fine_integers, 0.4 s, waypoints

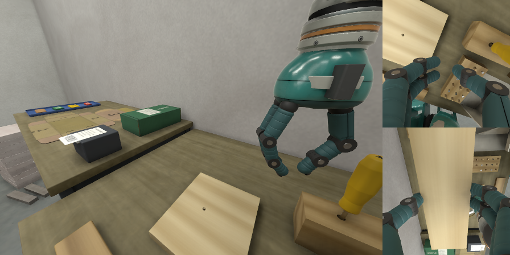R 389 -336 1218, 0 0 -100, -81 59 0, 63, tips 0 -41 145, 12 39 146, -12 39 146. L 370 -152 941, -1 0 -100, -22 -98 0, 17, tips 0 17 145, 12 -17 147, -12 -17 147. Base. Head 0 22. Camera 201 0 1067, 93 0 -38, 0 -100 0
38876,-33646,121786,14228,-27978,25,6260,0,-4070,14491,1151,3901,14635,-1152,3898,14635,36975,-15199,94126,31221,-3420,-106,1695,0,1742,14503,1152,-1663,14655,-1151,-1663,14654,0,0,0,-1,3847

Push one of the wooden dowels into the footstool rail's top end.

38128,-33635,123779,14212,-27950,31,4803,0,895,12310,1151,-503,13140,-1152,-505,13140,36941,-15176,94177,31217,-3418,-98,1810,0,1797,14524,1151,-1722,14649,-1152,-1722,14649,-8,-6,-1,2,3846
